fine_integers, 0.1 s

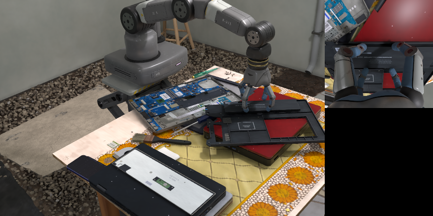R 555 4 779, 0 0 -100, 100 -3 0, 78, tips 0 -44 123, 46 0 123, 0 47 123, -47 0 123. Camera 1120 -898 1410, -64 57 -52, 70 71 -7
55540,361,77928,22475,21914,-8,7783,0,-4380,12332,4562,0,12302,0,4743,12310,-4698,0,12315

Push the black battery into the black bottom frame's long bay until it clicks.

55544,455,77647,22469,21916,22,6285,0,-2796,12046,2283,0,11896,0,2366,11907,-2320,0,11916
